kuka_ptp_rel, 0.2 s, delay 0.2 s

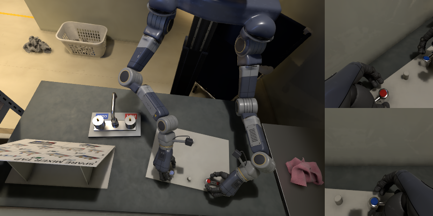R joints 13 53 -68 68 22 -55 78, 639 22 49, 11 44 -89, 97 -25 0, 39, tips 15 20 124, 23 74 125, 6 74 125, -10 40 66, -21 39 60. L joints 28 46 -26 56 55 -71 -15, 633 207 49, -12 -44 -89, -97 25 0, 39, tips 15 -20 124, 24 -73 125, 6 -74 125, -10 -40 66, -21 -39 59. Torso joints 629. Base. Camera 805 -75 828, -52 -2 -85, -24 96 12

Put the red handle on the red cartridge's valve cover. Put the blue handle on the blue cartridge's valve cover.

R: PTP_REL {A1 -0.05, A2 -0.03, A3 -0.01, A4 -0.04, A5 -0.05, A6 0.03, A7 0.05}
R: GRIP(38.8)
L: PTP_REL {A1 -0.03, A2 -0.03, A3 -0.01, A4 -0.06, A5 0.00, A6 0.07, A7 -0.03}
L: GRIP(39.4)
